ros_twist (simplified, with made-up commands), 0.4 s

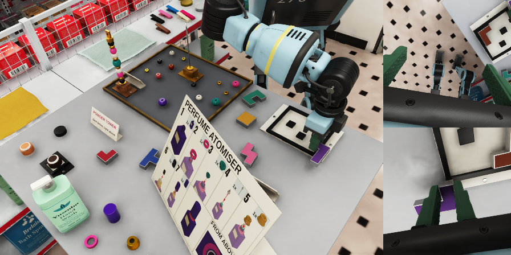R 600 -42 56, 0 0 -100, -77 63 0, 20. L 501 143 283, 1 0 -100, 1 -100 0, 110. Base. Camera 1149 -288 710, -68 -9 -73, -5 100 -7

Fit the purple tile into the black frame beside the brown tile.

right_twist: {linear: {x: -0.160, y: 0.024, z: -0.027}, angular: {x: -0.01, y: -0.02, z: 0.04}}
right_gripper: {position: 0.000}
left_twist: {linear: {x: 0.000, y: 0.000, z: 0.000}, angular: {x: 0.00, y: 0.00, z: 0.00}}
left_gripper: {position: 0.110}
cmd_vel: {linear: {x: 0.000, y: 0.000}, angular: {z: 0.000}}
